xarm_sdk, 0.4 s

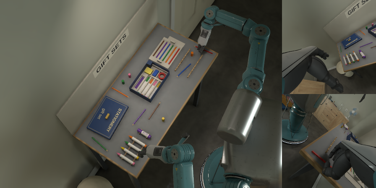R 373 -555 18, 0 0 -100, 26 96 0, 6, tips 17 31 106, 18 61 107, 6 44 73. L 471 188 325, 0 0 -100, -100 0 0, 96, tips 15 12 123, 21 -106 124, 4 -106 125. Base. Camera 350 541 1799, 15 -38 -91, -97 -23 -7
right.set_servo_cartesian([372.5, -554.8, 17.7, 179.9, -0.1, 164.7])
right.set_gripper_position(57)
right.move_thumb(17.2, 30.9, 105.6)
right.move_index(18.1, 60.9, 106.9)
right.move_middle(6.2, 43.7, 73.3)
left.set_servo_cartesian([470.9, 188.2, 325.4, 180.0, 0.0, -90.0])
left.set_gripper_position(850)
left.move_thumb(15.2, 12.0, 123.1)
left.move_index(21.2, -105.7, 124.2)
left.move_middle(4.1, -106.2, 125.3)
base.move(0.0, 0.0, 0.0)

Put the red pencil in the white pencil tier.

right.set_servo_cartesian([372.7, -554.7, 11.8, 180.0, -0.1, 164.6])
right.set_gripper_position(63)
right.move_thumb(17.3, 30.6, 105.6)
right.move_index(17.9, 62.3, 107.4)
right.move_middle(5.7, 43.7, 74.0)
base.move(-0.1, 0.0, 0.0)
